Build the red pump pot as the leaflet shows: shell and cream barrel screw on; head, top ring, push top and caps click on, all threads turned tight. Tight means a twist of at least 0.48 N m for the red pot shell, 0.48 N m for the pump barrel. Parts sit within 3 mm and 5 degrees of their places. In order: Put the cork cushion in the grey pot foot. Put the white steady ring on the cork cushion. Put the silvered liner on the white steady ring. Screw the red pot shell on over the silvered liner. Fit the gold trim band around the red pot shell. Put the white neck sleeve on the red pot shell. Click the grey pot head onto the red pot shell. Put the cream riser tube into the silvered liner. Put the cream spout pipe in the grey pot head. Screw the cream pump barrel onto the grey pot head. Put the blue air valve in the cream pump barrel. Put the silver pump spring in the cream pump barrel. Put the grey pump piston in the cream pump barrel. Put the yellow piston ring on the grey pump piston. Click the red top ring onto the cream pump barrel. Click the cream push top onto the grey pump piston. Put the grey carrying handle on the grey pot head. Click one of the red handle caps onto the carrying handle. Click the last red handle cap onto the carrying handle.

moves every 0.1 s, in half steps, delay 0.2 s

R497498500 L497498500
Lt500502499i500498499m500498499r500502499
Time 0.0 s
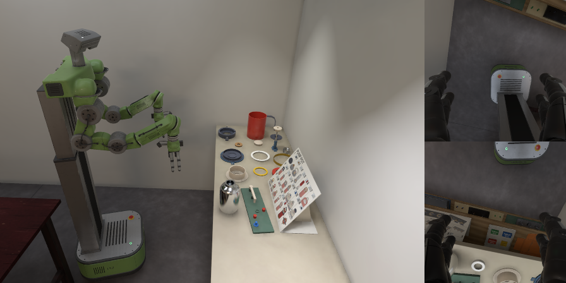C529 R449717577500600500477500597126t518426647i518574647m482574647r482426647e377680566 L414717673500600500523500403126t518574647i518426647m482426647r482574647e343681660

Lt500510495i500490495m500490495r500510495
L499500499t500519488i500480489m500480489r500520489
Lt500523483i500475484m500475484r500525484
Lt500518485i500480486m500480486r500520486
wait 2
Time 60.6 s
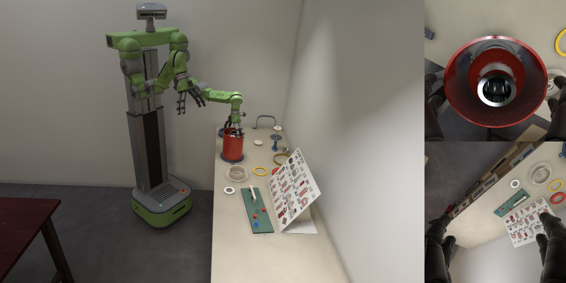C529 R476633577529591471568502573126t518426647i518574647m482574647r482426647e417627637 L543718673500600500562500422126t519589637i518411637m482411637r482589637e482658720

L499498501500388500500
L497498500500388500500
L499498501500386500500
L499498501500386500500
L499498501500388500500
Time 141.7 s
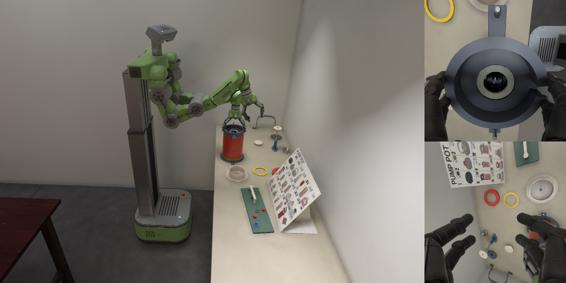C529 R567662616540591497409540511064t519460646i518540646m482540646r482460646e480651625 L543712673500600498400500507126t519578644i518424645m482425645r482578644e477674706

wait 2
L496498502t499474507i500543507m500541507r500456508
Lt500493503i500512504m500512504r500488505
Lt500501500i500499500m500499500r500501500
Lt500501500i500499500m500499500r500501499
Lt500501500i500499500m500499500r500501499
Lt500502500i500499500m500499500r500501499
Lt500506497i500496498m500496498r500506496
Lt499509495i500491494m500491494r500512492
Lt499506496i500492494m500491494r500510493
Lt499502497i500495496m500495496r500505496
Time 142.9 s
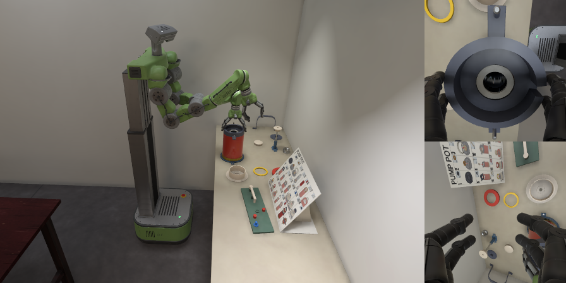C529 R566662616540591497409541511064t519460646i518540646m482540646r482460646e480651625 L543712673500600498400500507126t519585641i518418643m482418642r482584640e477673706

Lt500499499i500499499m500499499r500499500
Lt500499500r500497502
Lr500497503
hold
hold
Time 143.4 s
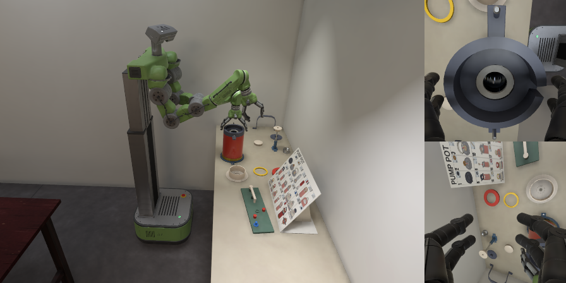C529 R566662616540591497409540511064t519460646i518540646m482540646r482460646e480651625 L543712673500600498400500507126t519586639i518413639m482413639r482588638e477673706

hold
L499474501r500499500
L500448503t500497502i500503502m500502502r500496503
L503434511t500492506i500509506m500508506r500490506
L506442525t500488507i500513507m500512507r500488507
L516464556t500488505i500513506m500514506r500486505
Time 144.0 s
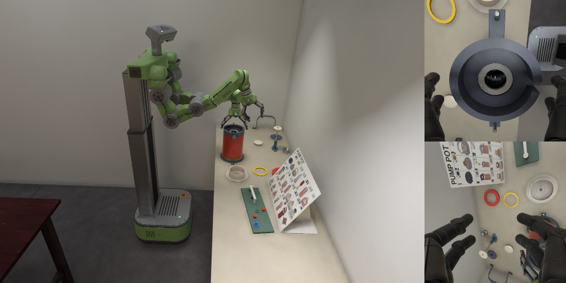C529 R567662616540591497409541511064t519460646i518540646m482540646r482460646e480651625 L544705673500600498400500507126t519585640i518415640m482414639r482585640e478667706

L528488587t500490503i500513504m500514504r500488503
L531502607t500494501i500510501m500511501r500490501
L530502611i500512500m500511500r500488500
L524498614t500497500i500511500m500512500r500489500
L519490614503502500500t500494500i500511500m500512500r500489500
